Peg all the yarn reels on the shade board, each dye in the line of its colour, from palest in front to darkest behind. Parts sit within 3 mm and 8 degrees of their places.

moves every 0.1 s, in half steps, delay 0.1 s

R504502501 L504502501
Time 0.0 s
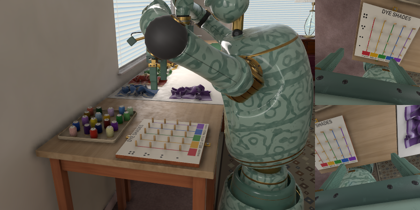C519 R528551567501600501526499597110e562518632 L502559476501600499525501597110e511510409

B500499503
B499497511
R503502503 B498493523
B497489535
B496486545
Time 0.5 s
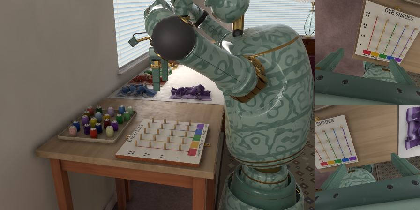C519 R525551564501600501520499598110e555518632 L505559472501600499520501598110e518510405

B495484555
B495481563
B494479570
B494477575
B494476579
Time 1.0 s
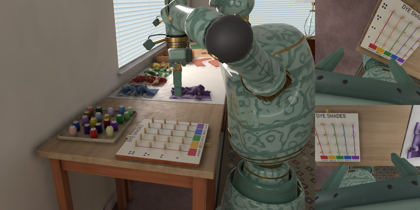C519 R518551553500600501497499600110e532518625 L519559459501600499497501600110e547510396

B494475582
B494475582
B494476580
B494477576
B494478573
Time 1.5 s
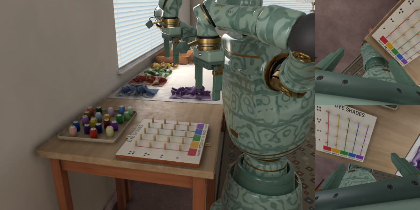C519 R513551537500600501468499595110e505518610 L541559447501600500468501595110e586510395

B495480564
B494481557
B494482549
B495487537
B498493525
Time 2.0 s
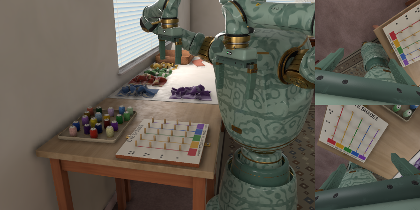C519 R512551527500600501451499587110e489517592 L557559444501600500450501587110e613513400

B500498514
hold
hold
hold
hold
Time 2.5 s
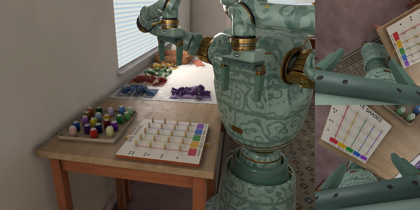C519 R512551524500600501448499586110e488517589 L559559443501600500448501585110e617514400

hold
hold
R477524497500508500460 L504502489
R451546492500518500460 L506502478
R430564490500526500460 L506502470
R422570488498528500471 L507502466
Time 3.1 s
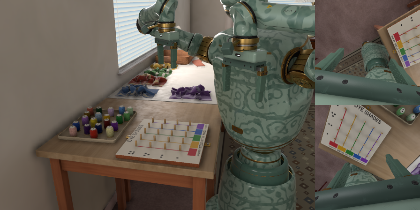C519 R505557523500600501456499590070e486522590 L560559440501600500448501585110e619515399

R418574489498530500500 L509502465
R417574487498530500500 L509502465
R416576487500532502500 L509502463
R416576487500532502500 L507502464
R416574487498530502500 L506502470
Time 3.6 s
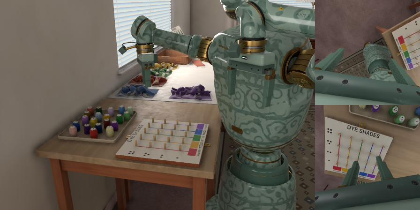C519 R484576520501600501481499598042e483532591 L562559431501600500448500585110e625519397

R416574487498530500500 L506502478
R418574489498532500500 L504502489
R417576487498532502500
R416576487498530502500
R419574487498530502500
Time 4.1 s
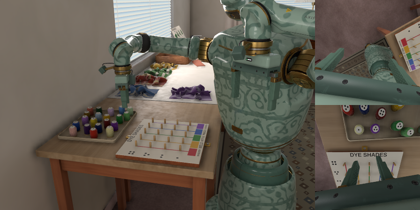C519 R462595517501600500509500600042e480543585 L563559426501600500448501585110e627520397

R430564490498526502500
R445550491500520502500
R470526494
R489510496498504500500
hold
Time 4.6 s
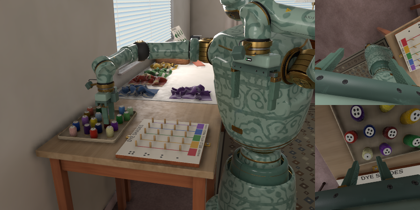C519 R449608515500600501525499597042e480548579 L562559426501600500448501585110e627520397

hold
hold
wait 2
R502502500 L502504500
hold
hold
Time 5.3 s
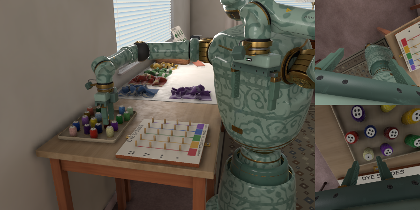C519 R449608515500600500526500597042e480548580 L563559426501600500448501585110e627521397

hold
R501520504
R499540506502500502500
R499548506 L500502502
R500542502
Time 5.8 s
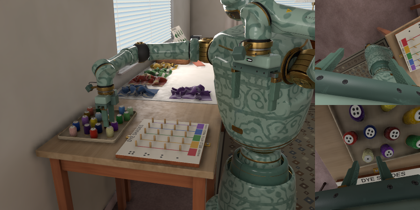C519 R449613515500600501526499597042e480551579 L563559426501600500448501585110e627521397

R500540500
R500536500
R500522500
hold
hold
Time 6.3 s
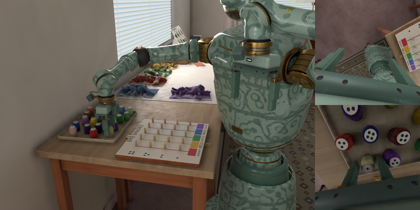C519 R448621515500600501525499597042e480555579 L563559427501600500448501585110e627521397

R502502500500500500483
hold
hold
hold
R502496502
R508474500500500500494
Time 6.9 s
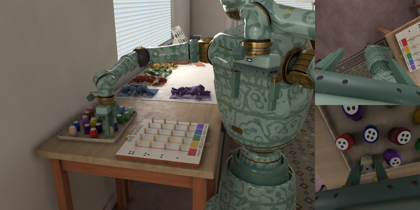C519 R449621515500600501525499597030e480554579 L563559427501600500448501585110e627521397

R521450493
R554448482
R584464472
R601478466
R605488465
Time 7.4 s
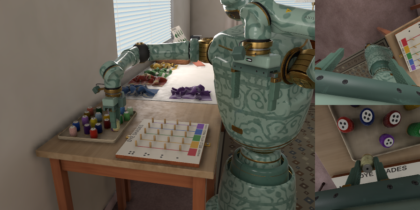C519 R464610510499600501526499597030e480549580 L563559427501600500448501585110e627521397

R605494463e498506480
R609498463
R607500463
R607500465
R605500465
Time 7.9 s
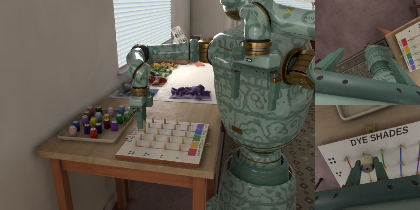C519 R488609502499600501526499597030e479551572 L563559426501600500448501585110e627521397

R607500463
R607500463
R603502466
R590502471
R567500478e514510450
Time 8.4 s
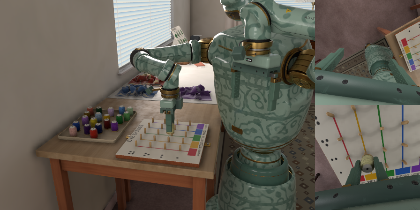C519 R517608492499600501526499597030e482554554 L563559426501600500448501585110e627521397

R538500488
hold
hold
R500502500
R502504500
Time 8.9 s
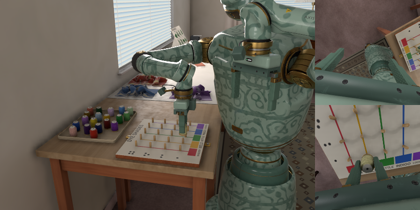C519 R522608491500600500526500597030e483555551 L563559427501600500448501585110e627520397

R502512500
R500524498
R500532498
R500536500
R500534500
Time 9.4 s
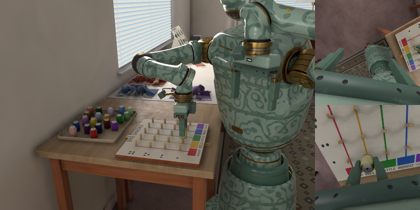C519 R522613490500600501525499597030e483558551 L563559426501600500448501585110e627520397

R500528500
R500518500
R500510500500500500512
hold
hold
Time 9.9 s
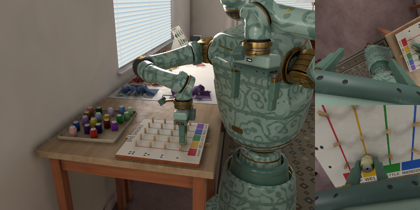C519 R522618490500600501526499597042e484561551 L563559427501600500448501585110e627520397

hold
R502496502
R502470502
R495442505
R471436518
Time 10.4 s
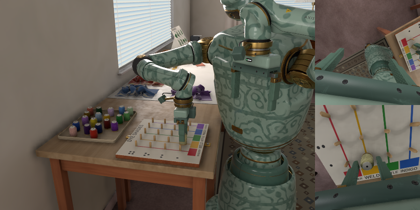C519 R522612491500600501525500597042e483557551 L563559426501600500448501585110e627520397

R444448534
R420472546500502500500
R409492552500506500500e487486584
R403502555500508502500e492492588
R405502555500510502500e498490578
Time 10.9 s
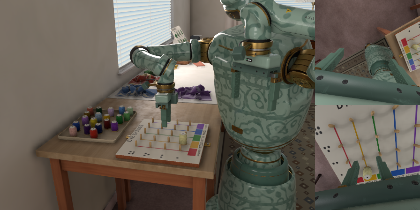C519 R502605502500600500529500596042e479551570 L563559427501600500448501585110e627521397

R403500555500510502500
R407502555500510500500
R403502555500510500500
R405502555500510500500
R405500555500510502500
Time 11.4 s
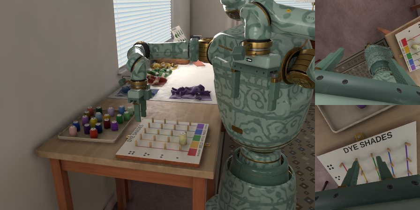C519 R477605516500600500537500593042e481549587 L563559427501600500448501585110e627521397

R407500555500510502500
R407502555500510502500
R405502555500510502500
R407504555500510500500
R411510552500510500500
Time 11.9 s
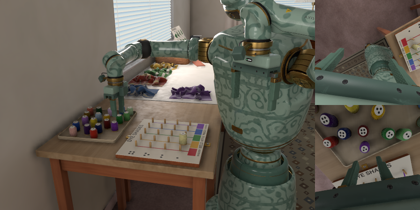C519 R452605530500600500545500589042e482548595 L563559427501600500448501585110e627521397

R435526538502508502500
R463540520502506502500
R487532507
R498514500
hold
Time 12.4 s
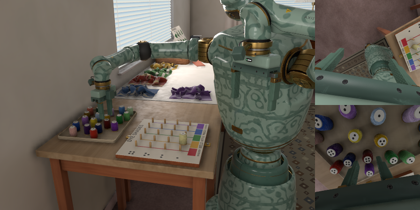C519 R442611535500600501549499587042e482550594 L563559427501600500448501585110e627520397

R502502500
R500506500
R502526500
R502546500
R502550502
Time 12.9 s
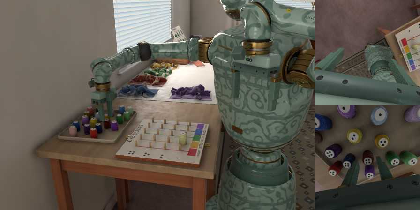C519 R442615535500600501549499587042e482552594 L563559427501600500448501585110e627520397

R500540502
R500522500
hold
hold
R502502502500500500483
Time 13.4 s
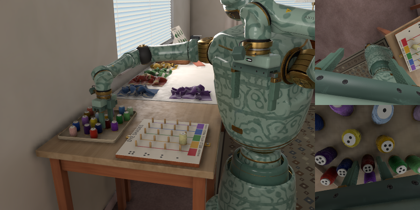C519 R442621535500600501549499587042e482555593 L563559427501600500448501585110e627520397

hold
hold
R500502500
R500496500500500500494
R500470500
R503440497
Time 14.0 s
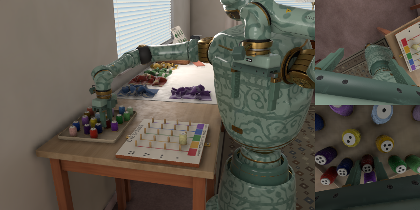C519 R442618535500600501549499587030e482553594 L562559427501600500448501585110e627521397

R518426480
R534432458
R551458432500500500500
R562484417
R569500410
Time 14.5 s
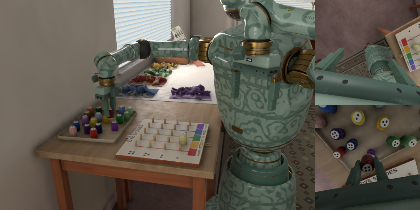C519 R452605522499600501549499587030e481547588 L563559427501600500448501585110e627520397

R568502408
R568502408
R569502410
R569502410e500508422
R565504412e504510422
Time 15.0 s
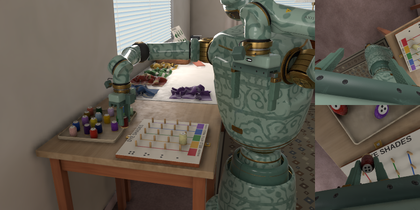C519 R470605499499600501549499587030e479549569 L563559427501600500448501585110e627520397

R552514430
R537524451
R519520475
hold
hold
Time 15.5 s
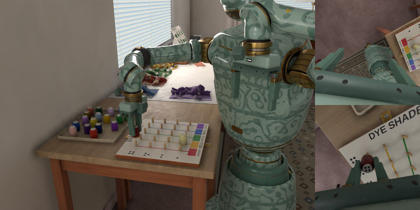C519 R478608487499600501549500587030e481552559 L563559426501600500448501585110e627520397

hold
hold
hold
R498502502
hold
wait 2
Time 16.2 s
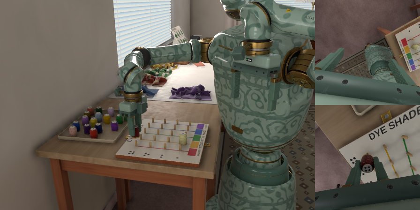C519 R478608488499600501549500587030e481552559 L563559426501600500448501585110e627520397

R500512502
R500524502
R500534500
R502536500
R502534500
R500528502
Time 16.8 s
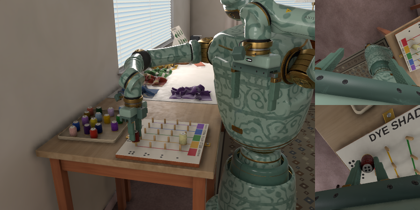C519 R478615488499600501549500587030e481556559 L563559426501600500448501585110e627520397

R500518500
R500510500500500500512
hold
R500498502
R500472502
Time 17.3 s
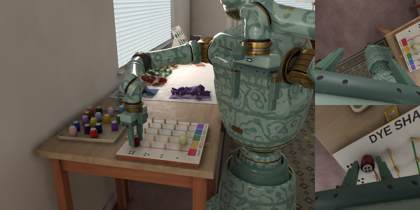C519 R478618488499600501549500587042e481557559 L563559426501600500448501585110e627520397

R499446504
R490436521
R478444540500502502500
R462468561503510505500
R453490577508518509500
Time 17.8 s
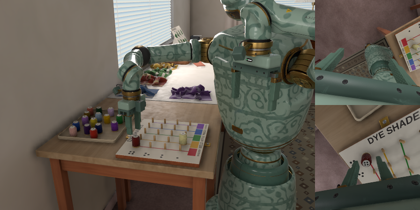C519 R473605495497600501552500586042e480549566 L563559427501600500448501585110e627520397

R449500585510526510500e498490558
R447500585511532514500
R447502587514536516500
R449502585514534516500
R449502585515534513500
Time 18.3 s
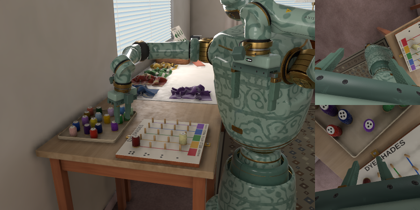C519 R459605517487598513573500568042e480546581 L563559426501600500448501585110e627521397

R452506580515534511500
R465522555514528509500
R482538528512522508500
R496532509
hold
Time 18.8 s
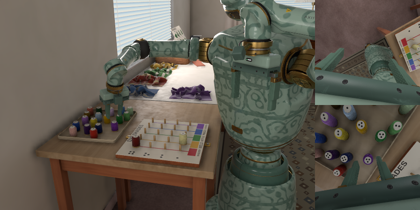C519 R451610529485595526586500551042e480547583 L563559426501600500448501585110e627521397

R502502500500500500500
hold
hold
hold
hold
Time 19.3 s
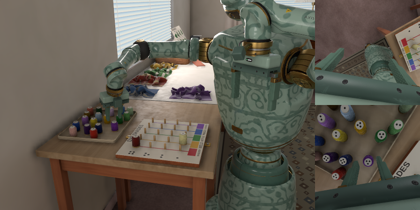C519 R451610529485595526586500550042e480547583 L563559427501600500448501585110e627520397

R500524502
R500546500
R500552500
R500540500
R502522502
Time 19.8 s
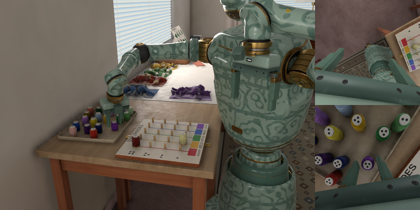C519 R451620529485595526586500550042e480552582 L563559427501600500448501585110e627521397

R500508500
R500502500
R502502500500500500483
hold
hold
hold
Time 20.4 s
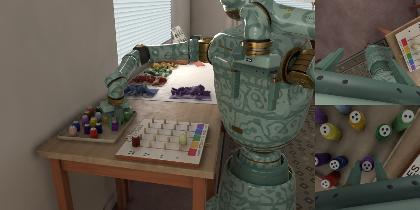C519 R451620529485595526586500551030e480552582 L563559427501600500448501585110e627520397

R502496502
R509472502500500500495
R524448505500502500500
R555446511500510500500
R587464516500518500500
